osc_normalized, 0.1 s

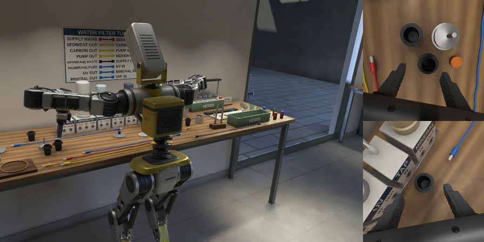R 502 -352 104, 35 -36 -87, -73 -69 0, 69. L 376 345 102, 5 16 -99, 96 -28 0, 61. Base. Camera -1235 821 727, 74 -59 -31, -61 -79 7

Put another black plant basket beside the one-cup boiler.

[0.014, -0.021, -0.047, 0.000, 0.000, 0.000, -0.25, 0.000, 0.000, 0.000, 0.000, 0.000, 0.000, -0.10, 0.000, 0.000, 0.000]
